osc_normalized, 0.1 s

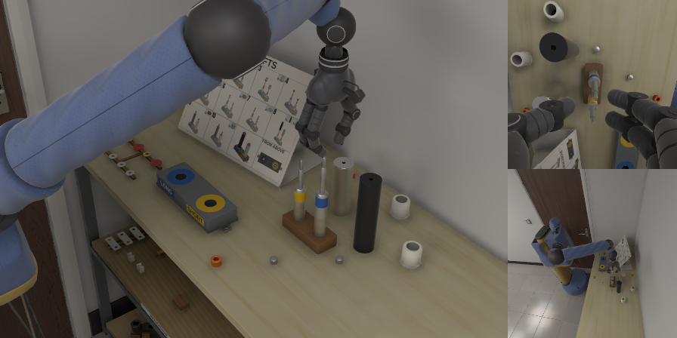R 755 -406 286, 0 1 -100, -100 6 0, 38, tips 0 -33 176, 15 28 177, -15 28 177. Base. Camera -178 -1323 1114, 51 64 -57, 78 -62 0

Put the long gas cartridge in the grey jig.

[0.000, -0.003, -0.012, 0.000, 0.000, 0.000, 0.48, 0.000, 0.008, 0.001, 0.000, 0.000, 0.000, 0.000, 0.000, 0.000, 0.000, 0.000, 0.000]
